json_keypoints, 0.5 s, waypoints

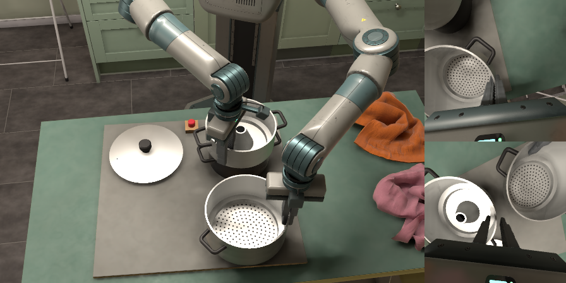R 666 147 985, 0 -1 -100, 99 -15 0, 28. L 771 342 938, 0 0 -100, -27 96 0, 2. Base. Camera 1427 356 2016, -60 -19 -78, -32 95 1
{"right": {"points": [666.2, 147.4, 1105.1, 642.4, 150.5, 985.0, 690.3, 143.1, 985.2]}, "left": {"points": [771.9, 342.3, 1057.7, 768.4, 352.9, 937.7, 774.5, 331.5, 937.7]}, "base": [0.0, 0.0, 0.000]}

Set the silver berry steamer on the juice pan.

{"right": {"points": [666.1, 142.8, 1157.1, 642.1, 144.1, 1037.1, 690.4, 140.2, 1037.2]}, "left": {"points": [770.6, 341.3, 1128.7, 767.4, 351.2, 1008.7, 773.0, 331.9, 1008.7]}, "base": [0.1, -0.1, 0.000]}
